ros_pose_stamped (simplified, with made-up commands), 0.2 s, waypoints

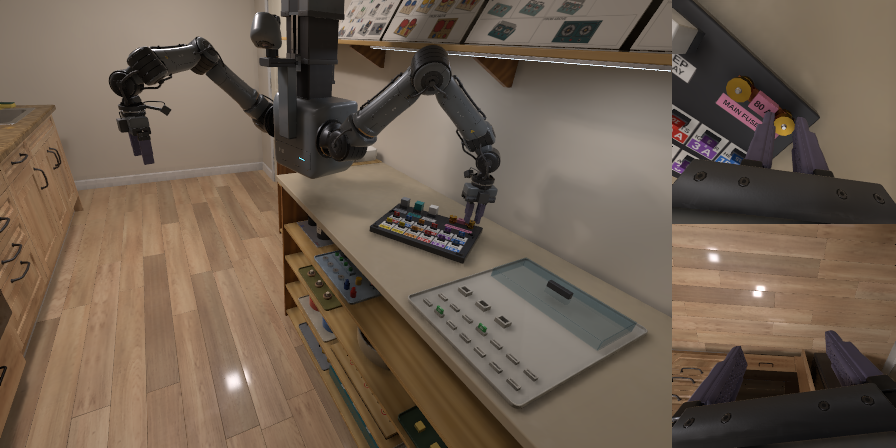R 565 -113 232, 0 0 -100, 0 100 0, 94. L -238 592 60, 0 0 -100, -73 69 0, 24. Base. Camera 813 1037 572, -60 -64 -47, -75 66 5
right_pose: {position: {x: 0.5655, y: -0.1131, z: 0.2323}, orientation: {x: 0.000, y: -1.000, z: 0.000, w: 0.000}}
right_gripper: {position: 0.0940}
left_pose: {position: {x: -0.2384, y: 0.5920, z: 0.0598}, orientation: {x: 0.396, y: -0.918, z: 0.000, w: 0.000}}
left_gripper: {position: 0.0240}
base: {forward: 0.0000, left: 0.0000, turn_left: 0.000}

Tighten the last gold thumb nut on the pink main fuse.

right_pose: {position: {x: 0.5656, y: -0.1129, z: 0.2324}, orientation: {x: 0.000, y: -1.000, z: 0.000, w: 0.000}}
left_pose: {position: {x: -0.2376, y: 0.5917, z: 0.0599}, orientation: {x: 0.196, y: -0.981, z: 0.000, w: 0.000}}
left_gripper: {position: 0.0000}
base: {forward: 0.0008, left: -0.0003, turn_left: 0.000}
